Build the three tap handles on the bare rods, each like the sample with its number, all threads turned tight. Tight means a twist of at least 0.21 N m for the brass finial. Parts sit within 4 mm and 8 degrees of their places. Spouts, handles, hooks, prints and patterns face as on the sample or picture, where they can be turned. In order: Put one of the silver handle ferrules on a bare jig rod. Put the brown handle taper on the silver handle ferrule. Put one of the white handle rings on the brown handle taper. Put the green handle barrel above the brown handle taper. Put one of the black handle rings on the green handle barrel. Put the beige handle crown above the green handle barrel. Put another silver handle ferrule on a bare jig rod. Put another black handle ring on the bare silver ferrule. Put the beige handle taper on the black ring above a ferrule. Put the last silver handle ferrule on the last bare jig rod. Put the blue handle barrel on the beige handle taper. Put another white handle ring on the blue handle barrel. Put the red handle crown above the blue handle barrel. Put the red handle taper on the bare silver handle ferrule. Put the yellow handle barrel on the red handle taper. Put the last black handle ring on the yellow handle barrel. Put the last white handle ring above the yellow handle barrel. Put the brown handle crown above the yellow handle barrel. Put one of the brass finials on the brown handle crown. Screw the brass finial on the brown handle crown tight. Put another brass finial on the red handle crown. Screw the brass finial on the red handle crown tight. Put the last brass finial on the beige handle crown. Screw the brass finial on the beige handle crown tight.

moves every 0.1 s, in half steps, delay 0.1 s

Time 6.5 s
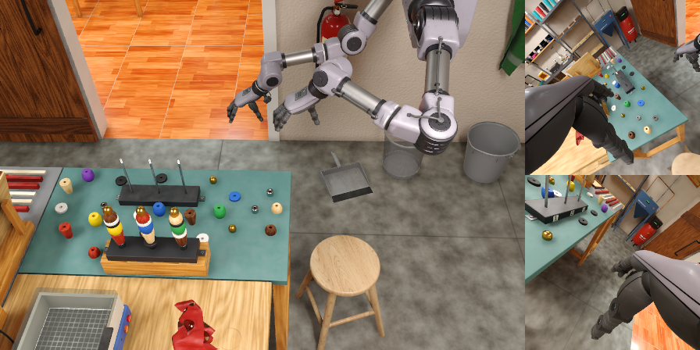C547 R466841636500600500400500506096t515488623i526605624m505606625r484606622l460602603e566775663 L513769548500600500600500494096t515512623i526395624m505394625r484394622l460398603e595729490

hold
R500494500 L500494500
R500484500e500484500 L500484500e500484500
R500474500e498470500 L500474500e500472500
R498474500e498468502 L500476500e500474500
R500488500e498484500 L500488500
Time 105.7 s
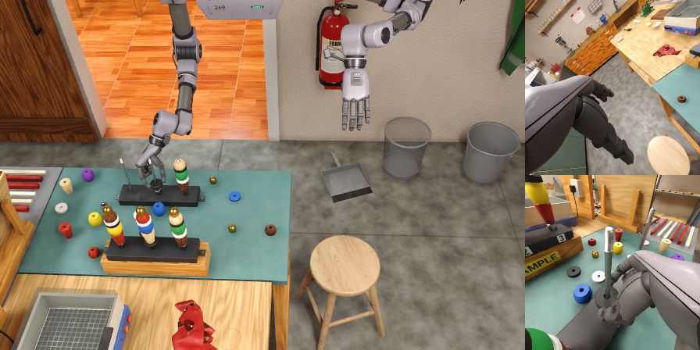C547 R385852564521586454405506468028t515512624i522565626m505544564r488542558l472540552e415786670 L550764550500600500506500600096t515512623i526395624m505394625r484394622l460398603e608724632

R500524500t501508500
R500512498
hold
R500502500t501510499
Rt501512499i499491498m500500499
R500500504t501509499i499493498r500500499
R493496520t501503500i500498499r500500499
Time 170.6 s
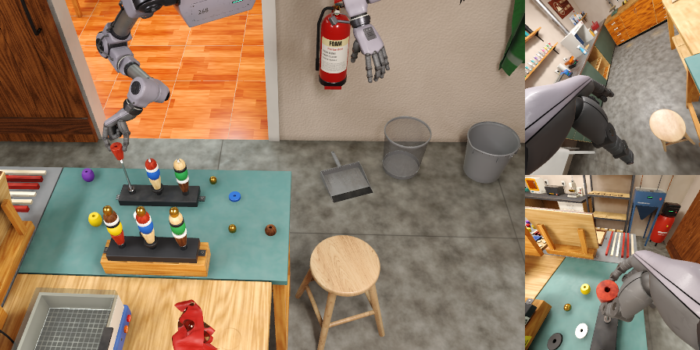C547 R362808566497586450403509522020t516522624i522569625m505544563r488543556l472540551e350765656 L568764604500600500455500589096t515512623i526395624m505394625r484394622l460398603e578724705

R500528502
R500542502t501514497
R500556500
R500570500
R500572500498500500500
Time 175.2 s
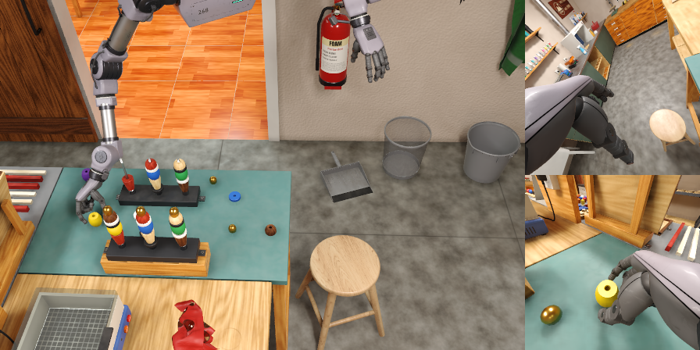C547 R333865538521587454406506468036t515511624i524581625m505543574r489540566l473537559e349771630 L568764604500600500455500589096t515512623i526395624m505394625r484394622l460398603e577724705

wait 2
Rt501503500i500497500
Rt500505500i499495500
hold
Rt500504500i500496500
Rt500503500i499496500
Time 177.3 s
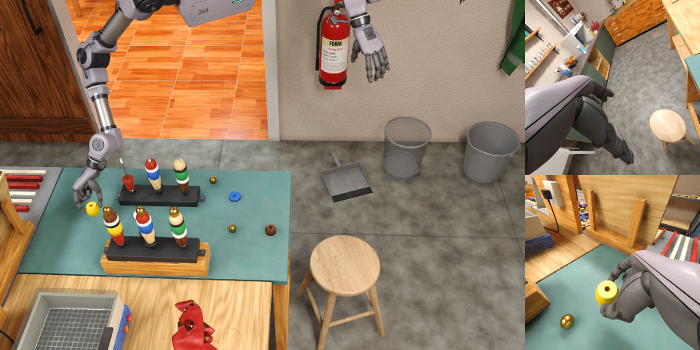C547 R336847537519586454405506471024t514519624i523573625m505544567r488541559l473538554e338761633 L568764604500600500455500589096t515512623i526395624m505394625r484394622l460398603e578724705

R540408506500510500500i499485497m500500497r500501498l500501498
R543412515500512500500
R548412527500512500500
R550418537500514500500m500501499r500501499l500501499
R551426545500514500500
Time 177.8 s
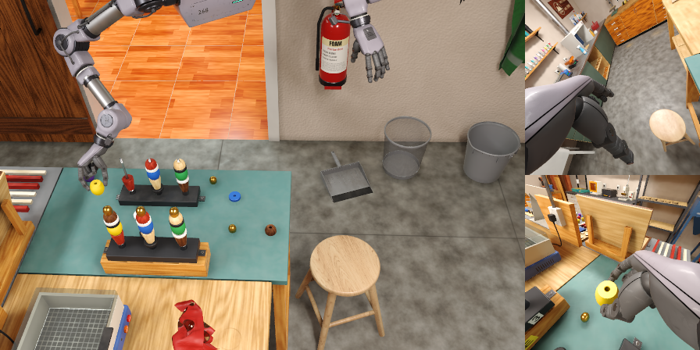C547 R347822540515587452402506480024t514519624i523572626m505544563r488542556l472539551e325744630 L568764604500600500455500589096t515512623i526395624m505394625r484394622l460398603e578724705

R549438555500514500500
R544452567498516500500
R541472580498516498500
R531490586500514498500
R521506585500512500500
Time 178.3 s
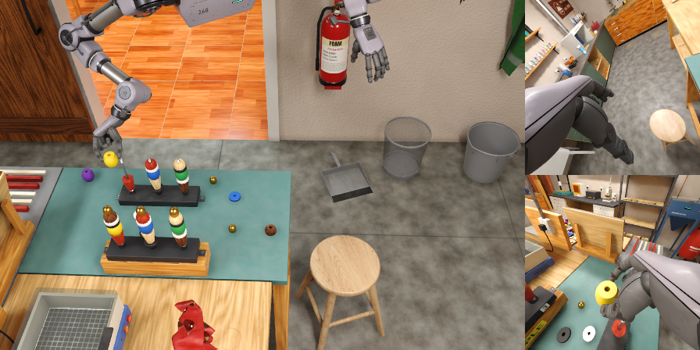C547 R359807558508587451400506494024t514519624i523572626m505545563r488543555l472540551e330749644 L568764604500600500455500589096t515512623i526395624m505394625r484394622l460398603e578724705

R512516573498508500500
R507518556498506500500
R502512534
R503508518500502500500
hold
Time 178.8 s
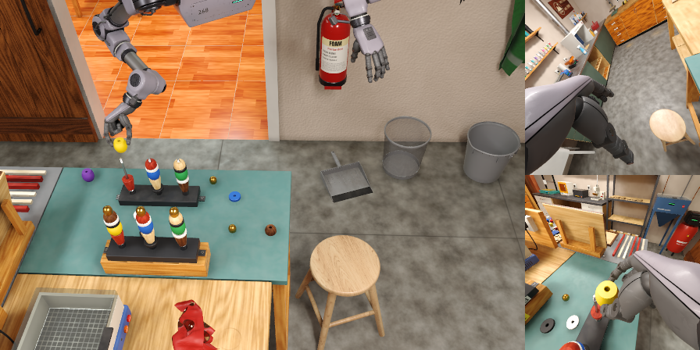C547 R362810575505586450400506501024t514519624i523572626m505545563r488543555l472540551e348755669 L568764604500600500455500589096t515512623i526395624m505394625r484394622l460398603e577724705

Rt504514497
hold
hold
hold
hold
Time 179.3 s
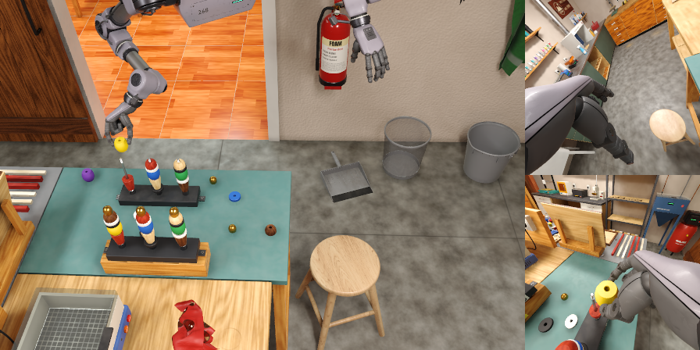C547 R362810576504586450400506502025t515519624i523572626m505545563r488543555l472540551e349755670 L568764604500600500455500589096t515512623i526395624m505394625r484394622l460398603e578724705

hold
R497500488
R496502474
R496502466
R498504466
R498504472
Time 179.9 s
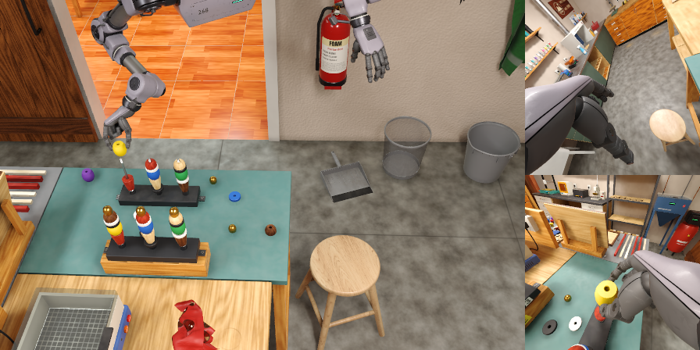C547 R362811570505586450400506502025t516519624i523572626m505545563r488543555l472540551e346757665 L568764604500600500455500589096t515512623i526395624m505394625r484394622l460398603e578724705

R499504482
R500506492t501515497
R500506498
R500510500
R500514500
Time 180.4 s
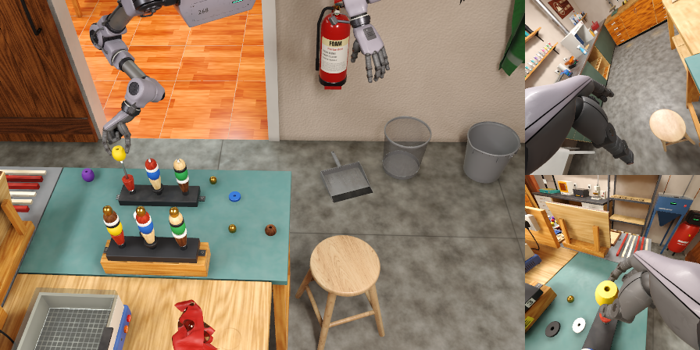C547 R362813567504587450400506502024t514519624i523572626m505545563r488543555l472540551e345759660 L568764604500600500455500589096t515512623i526395624m505394625r484394622l460398603e578724705

R500522500
R500534500
R500548500
R500558502
R500562502
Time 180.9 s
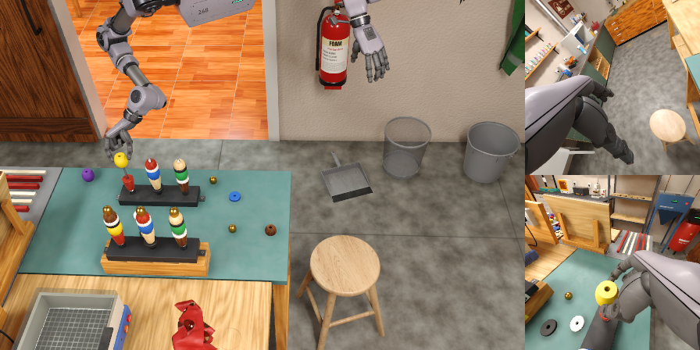C547 R362822567504586450400506502024t514519624i523572626m505545563r488543555l472540551e350762661 L568764604500600500455500589096t515512623i526395624m505394625r484394622l460398603e578724705

R500560500
R500556500
R500548500
R500532500
R500518500t504514498
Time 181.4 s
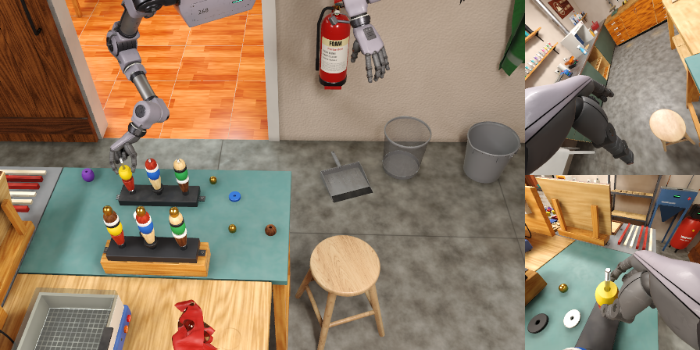C547 R362837567504586450400506502024t514519624i523572626m505545563r488543555l472540551e358768662 L568764604500600500455500589096t515512623i526395624m505394625r484394622l460398603e578724705

R500508502
R500502500
hold
hold
R501494522t500508499i499493499
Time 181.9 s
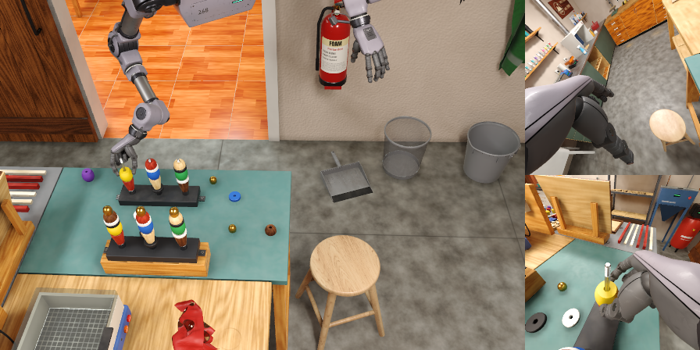C547 R362838567504586450400506502025t516518624i523572626m505545563r488543555l472540551e359768662 L568764604500600500455500589096t515512623i526395624m505394625r484394622l460398603e577724705

R503484544t499500500i500500501
R507466552500506500500t499499500i500500499
R514446537500512500500t500494500i501505500m500500502r500499502l500499501
R519424519500516500500t500493500i501507500m500499506r500499505l500499504
R522410503500516500500t500492500i501509500r500499506l500499505
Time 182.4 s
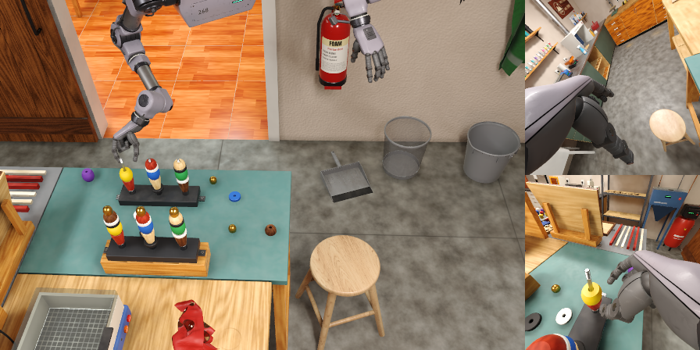C547 R364829576502587450400506508026t516518624i523573625m505545564r488542556l472539551e360764670 L568764604500600500455500589096t515512623i526395624m505394625r484394622l460398603e578724705

R525414476500502500500m500500506r500499505l500499505
R527432452500484500500t500497500m500500506r500499505l500499504
R526448434500468502500m500500505r500499504l500499504
R526462424500456502500r500499503
R520480425498452500500m500500502r500499502
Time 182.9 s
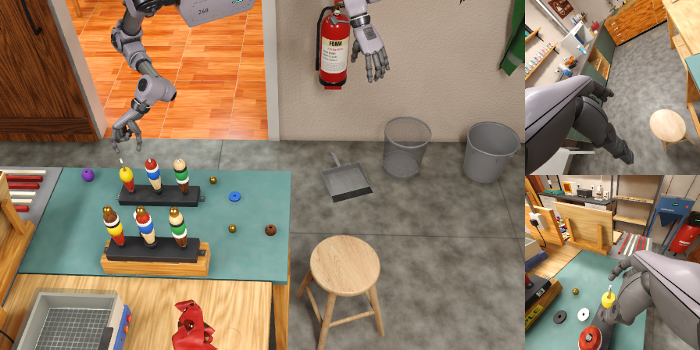C547 R371810565507587451400506495036t515511624i524581625m505544573r489541565l473538558e361767666 L568764604500600500455500589096t515512623i526395624m505394625r484394622l460398603e578724705

R516494429498450500500
R510510435500448500500
R505520444500450498500
R501532446500450498500
R497540452500452500500
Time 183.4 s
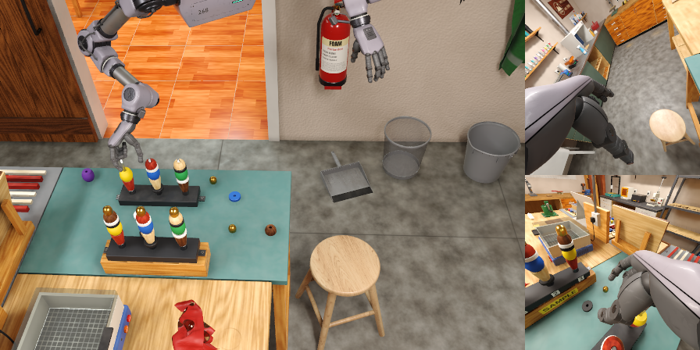C547 R375811548529586459413506451036t515511624i524581625m505544574r489540566l473538559e338758648 L568764604500600500455500589096t515512623i526395624m505394625r484394622l460398603e578724705

R495550454500450500500
R492556458500450500500
R490562461500450500500
R488566463500450500500
R488564467500454500500
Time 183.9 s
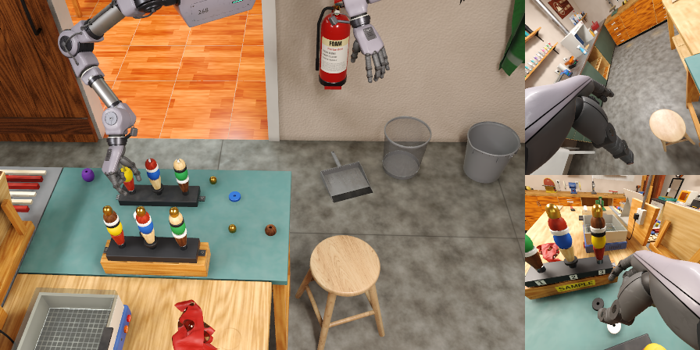C547 R374826536544587477445505416036t515511624i524581625m505544574r489540566l473538559e328749633 L568764604500600500455500589096t515512623i526395624m505394625r484394622l460398603e578724705

R490562469500456500500
R490556473500462500500
R490548475500466500500
R493546476500466500500
R492544474500468502500
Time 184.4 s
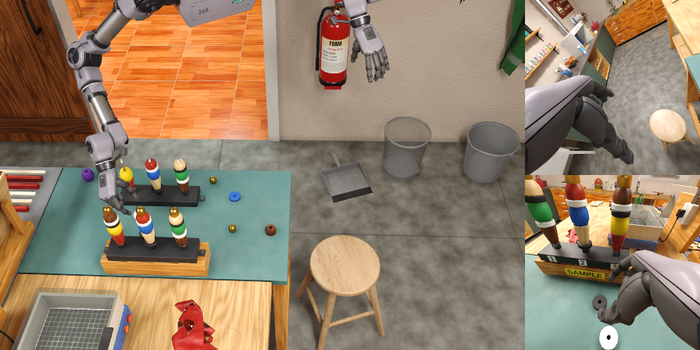C547 R372841529550586495480506402036t515511624i524581625m505544574r489540566l473538559e334758626 L568764604500600500455500589096t515512623i526395624m505394625r484394622l460398603e578724705

R493544476500468502500
R493544478502468502500
R495544476502468502500
R495544476500466500500
R497536480500470500500
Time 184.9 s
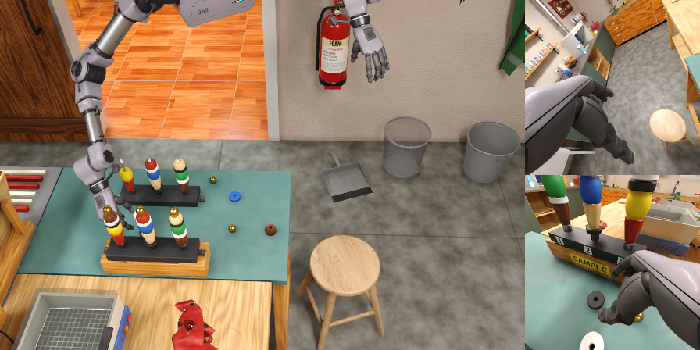C547 R370853523549586510509506401036t515511624i524581625m505544574r489540566l473538559e340762610 L568764604500600500455500589096t515512623i526395624m505394625r484394622l460398603e577724705

R499524486500478500500
R500516494500488500500
hold
hold
hold
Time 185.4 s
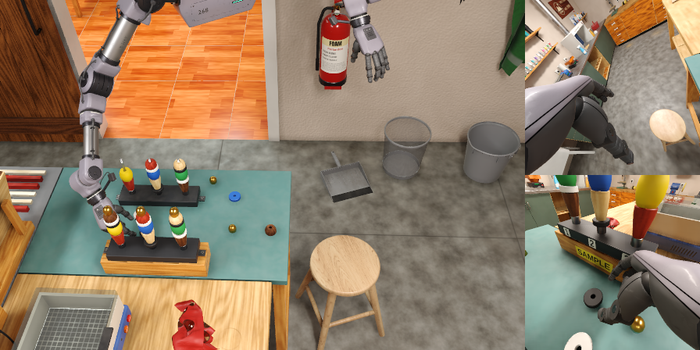C547 R370858521548586516523505403036t515511624i524581625m505544574r489540566l473538559e349766599 L568764604500600500455500589096t515512623i526395624m505394625r484394622l460398603e578724705

hold
hold
R518516503
R534532506500498502500
R541544508
R532544506
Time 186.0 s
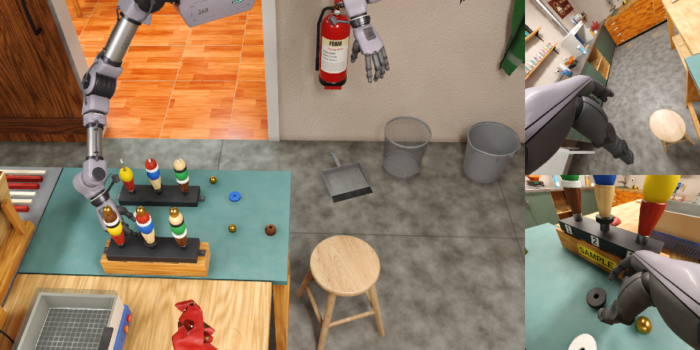C547 R374861521548586516523506403036t515511624i524581625m505544574r489540566l473538559e352768599 L568764604500600500455500589096t515512623i526395624m505394625r484394622l460398603e577724705

R520536503
R510526501
R502512500
R500504500
Rt499500500
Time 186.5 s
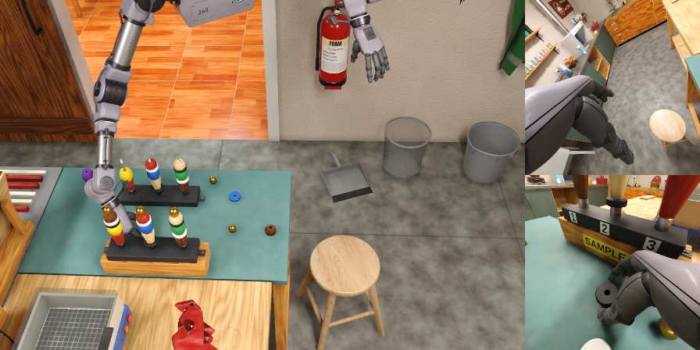C547 R379869522547587517524506403036t516511624i524581625m505544574r489540566l473538559e360772595 L568764604500600500455500589096t515512623i526395624m505394625r484394622l460398603e577724705

hold
Rt499501500
Ri500501500
Rt498501500
Ri500502501
Rt499502500i500499500
Rt499505500i499495500
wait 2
Ri499495500
Rt499504500
Ri499495500
Rt499505500i499495500
hold
Ri499495500
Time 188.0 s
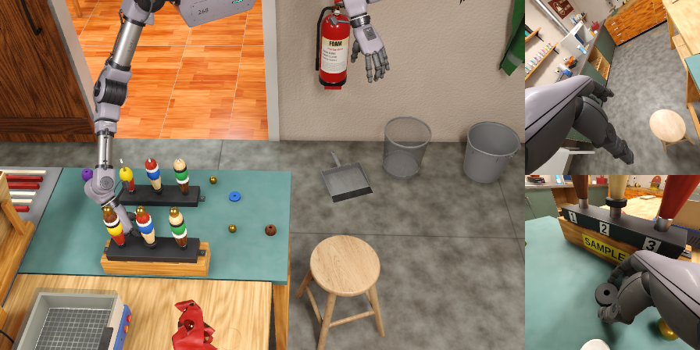C547 R378869522547587517524506403031t516513624i523574626m505544574r489540566l473538559e360772595 L568764604500600500455500589096t515512623i526395624m505394625r484394622l460398603e578724705

Rt499505500i499495500
Rt499505500i499494500
Rt499505500i499494500
Rt500503499i500496499
Rt500509499i499491498m500500498r500500499l500500499
Rt500514498i499486496m500500497r500500497l500500497
R500500504t500516498i499485496
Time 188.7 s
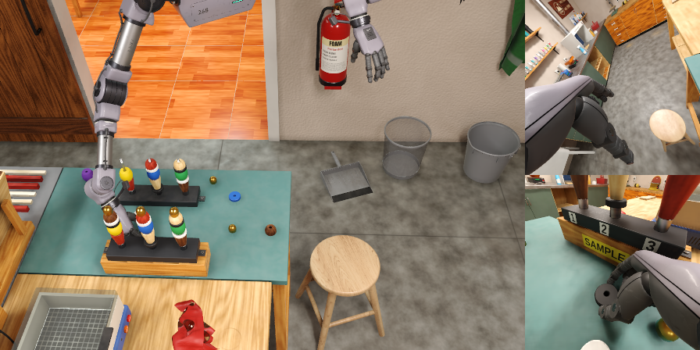C547 R379869522547587516524506403026t516516624i523570626m505544574r489540566l473538559e360772595 L568764604500600500455500589096t515512623i526395624m505394625r484394622l460398603e578724705

R500478504500502500500t500517498i499485496m500500497r500500497
R500454504500506500500m500500497r500500497l500500498
R503436514500518502500t503511498i499489497m500500497l500500498
R514426525500530500500t503507499i499493498m500500497r500500497l500500498
R518428531500534498500t503509499i499491498m500500497r500501497l500500498
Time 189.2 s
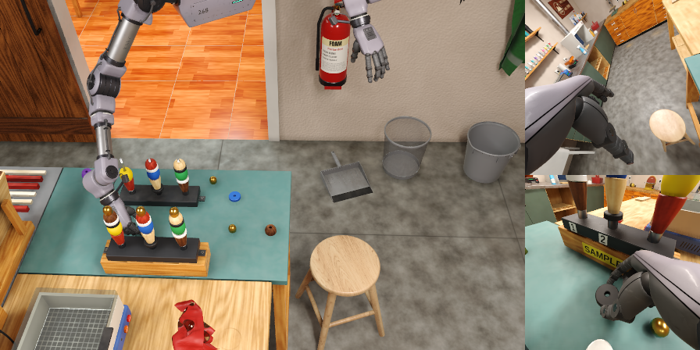C547 R378861523547587514517506402024t513517625i522569626m505544569r489540561l473538555e351770606 L568764604500600500455500589096t515512623i526395624m505394625r484394622l460398603e578724705

R520430527498536498500t503511499i499490498m500500497l500501498
R520434529498538498500t502514498i499487497m500500497r500501498l500501498
R520438533500538498500t502515497i499486496m500500497r500501498l500501498
R518436535500540498500t502516497i499484495m500501498
R514432539498542500500m500501498r500501499l500501499
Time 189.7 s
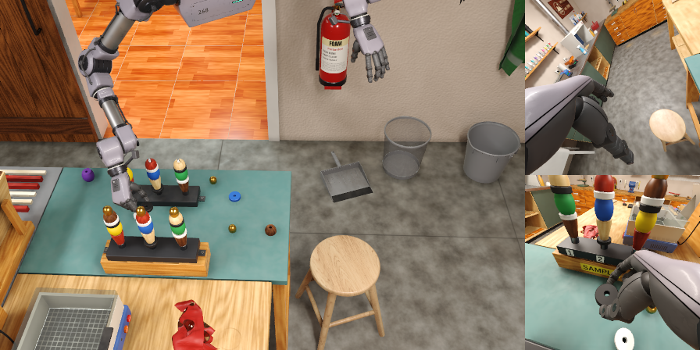C547 R383842531549587498484506402024t515517624i522570626m505544565r488541557l473539552e341765627 L568764604500600500455500589096t515512623i526395624m505394625r484394622l460398603e578724705

R511428547498546500500r500501499l500501499
R503426556500550498500i499485496
R496426566500550498500
R484432575500548500500
R473442580500550500500
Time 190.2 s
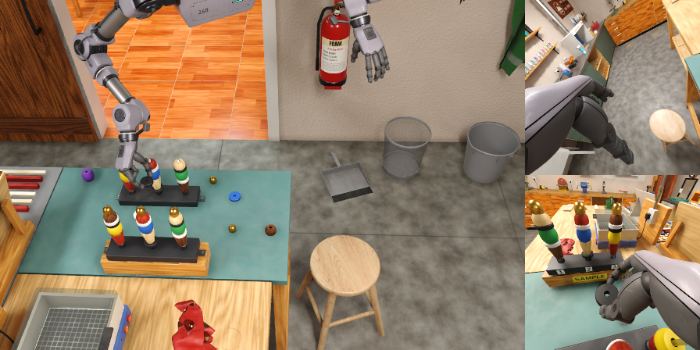C547 R385822544544587477444506417025t515517624i522569626m505545563r488543556l472540551e336757643 L568764604500600500455500589096t515512623i526395624m505394625r484394622l460398603e578724705

R465456578500550500500
R462474570500550500500
R462488560500550500500
R461498554500550502500
R461506548500550502500
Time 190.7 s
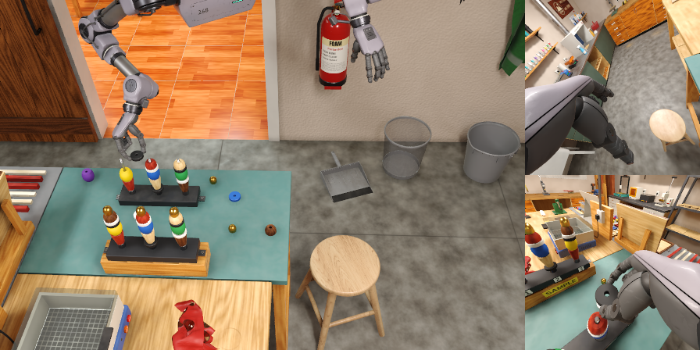C547 R376811562529586459413506451025t515517624i522569626m505545563r488543556l472540551e339752661 L568764604500600500455500589096t515512623i526395624m505394625r484394622l460398603e578724705

R463512544500548500500
R464514538502544500500
R470514530502540500500t504514498i499487497
R477512521500532500500t504515498i499485496
R485510515500520502500t504514498i499487496
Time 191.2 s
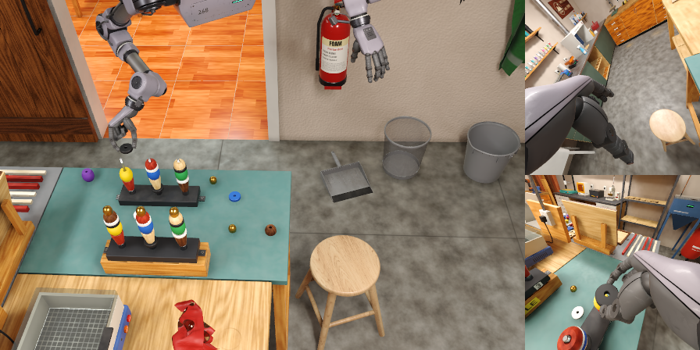C547 R365813573510586451401506492025t515517624i522569626m505545563r488543556l472540551e350756670 L568764604500600500455500589096t515512623i526395624m505394625r484394622l460398603e578724705

R490506509500512502500t502509499i499491498
R496502502t501507499i499492498m500500501
Rr500500501l500500501
Rt501508499m500500502
Rr500500502
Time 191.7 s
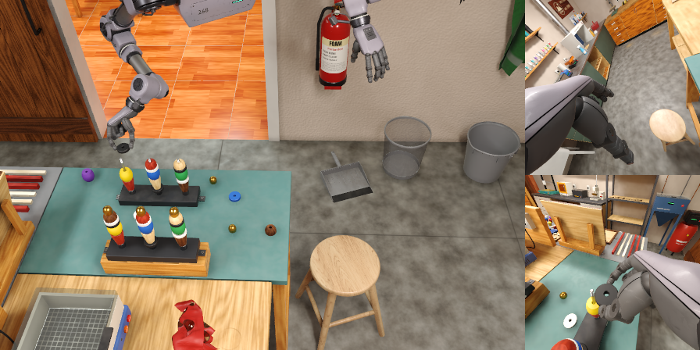C547 R363815575504586450400505502026t516516624i522569626m505545564r488543557l472540552e352758671 L568764604500600500455500589096t515512623i526395624m505394625r484394622l460398603e578724705

hold
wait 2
R497500488
R494500474500500498500
R492500466
R492502466
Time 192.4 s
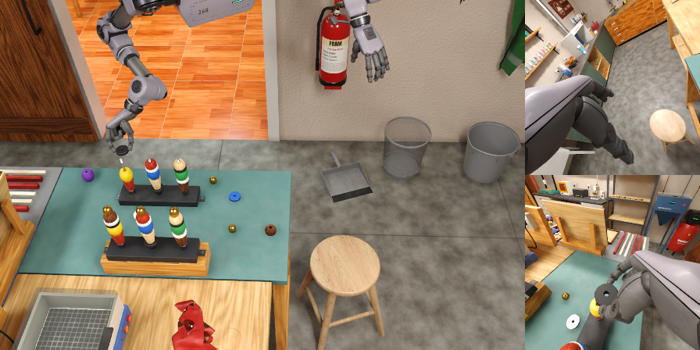C547 R362815572505586449400506502026t516516624i522569626m505545565r488543558l472540552e350758668 L568764604500600500455500589096t515512623i526395624m505394625r484394622l460398603e578724705

R494504472
R497504482
R498504492
R500506498
R500510500
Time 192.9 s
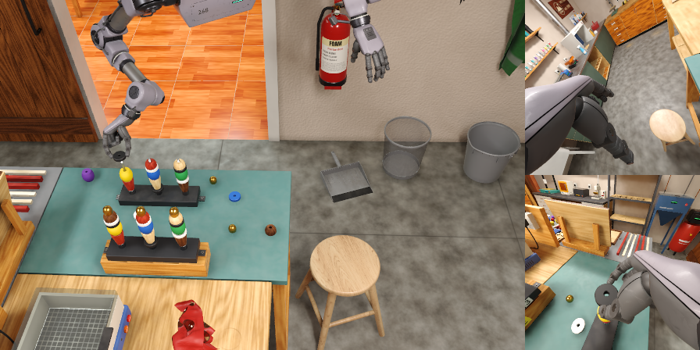C547 R361816566504586450400506502026t516516624i522569626m505545565r488543558l472540552e346760660 L568764604500600500455500589096t515512623i526395624m505394625r484394622l460398603e578724705

R500516502
R500528502
R500542500
R500552498
R500556500
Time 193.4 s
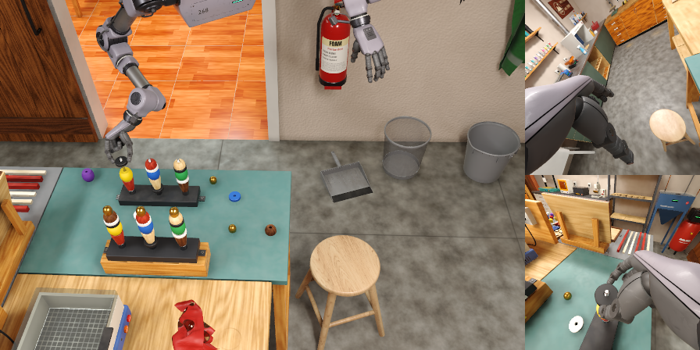C547 R361824566504586450400506502026t516516624i522569626m505545565r488543558l472540552e350762661 L568764604500600500455500589096t515512623i526395624m505394625r484394622l460398603e578724705

R500542502
R500526500
R500512500t500509499i499493499l500500501
hold
hold
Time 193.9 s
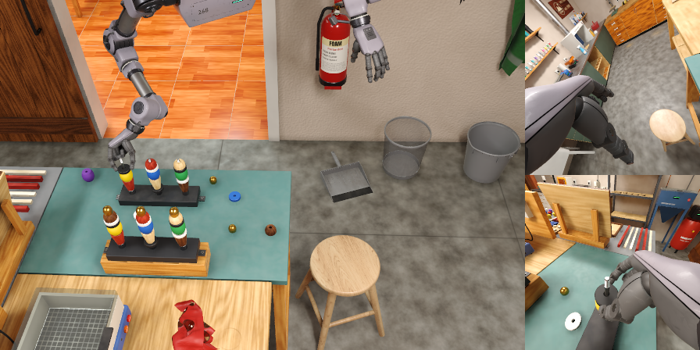C547 R361832567504586450400506502026t516516624i522570626m505545565r488543558l472540552e355766662 L568764604500600500455500589096t515512623i526395624m505394625r484394622l460398603e578724705

Rt501510499i499491498
R500500504t501506500i499494499
R501494520t500502500i500498500
R504488540500498500500t500499500i500501500
R515480547500488500500
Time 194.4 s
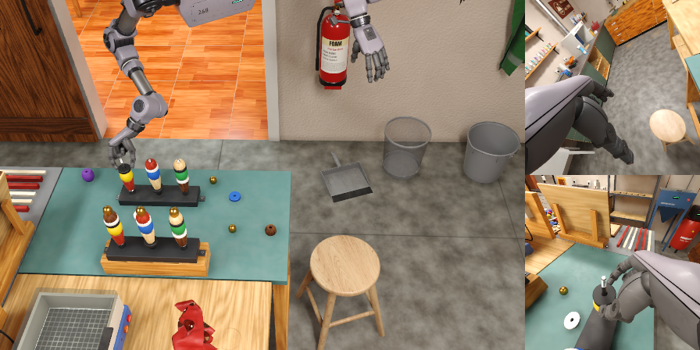C547 R361831569505586450400506502025t516517625i522570626m505545565r488543558l472540553e355765663 L568764604500600500455500589096t515512623i526395624m505394625r484394622l460398603e577724705

R532472538500478500500t500497500i501504500m500500501r500499501l500499501
R554462525500462500500t500495500i501508500m500499505r500498504l500499503
R571454518500448498500t500492500i501510500m500500506r500498506l500498505
R577454509500444498500t500494500i501508500m500500506
R576454499500442500500t499497500m500500505r500499504l500499503
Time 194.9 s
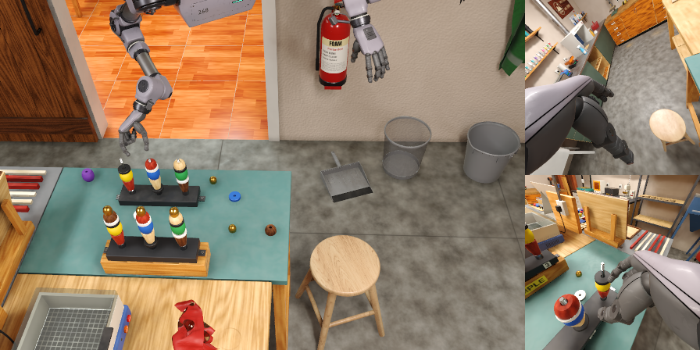C547 R375822578520587454405507470036t515511624i523578626m505544570r489540562l473538557e360757679 L568764604500600500455500589096t515512623i526395624m505394625r484394622l460398603e578724705

R573458488498440500500t499501500l500500502
R564466472498440498500t500502500m500499502r500500502
R553474453500438498500t500502500l500500501
R542482433500438500500
R527492414500442500500
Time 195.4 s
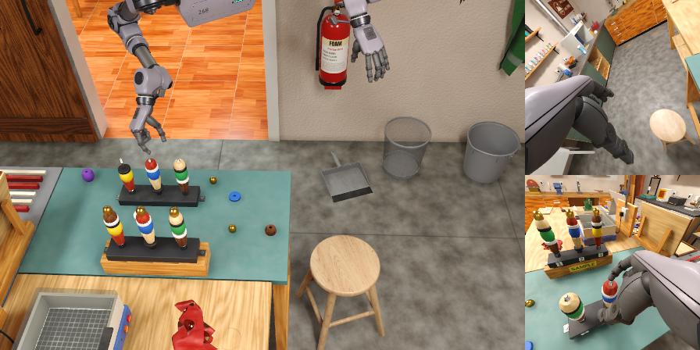C547 R393812571542586472435506424036t515511624i524581626m505543574r489540566l473538559e358755679 L568764604500600500455500589096t515512623i526395624m505394625r484394622l460398603e578724705

R516504401500446498500
R500516394500448500500
R486528399500448500500
R473538419500452500500
R466548438500456500500
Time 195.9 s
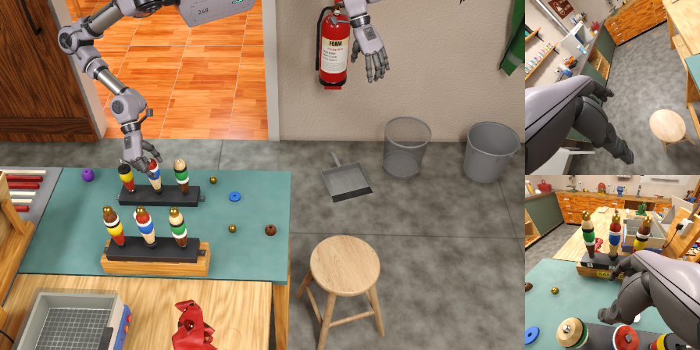C547 R394817546550586496481507402036t515511624i524581626m505543574r489540566l473538559e328748637 L568764604500600500455500589096t515512623i526395624m505394625r484394622l460398603e578724705

R465550454498460500500
R466548468498466500500
R465546478500470502500
R465546486500472502500
R465548488500472500500
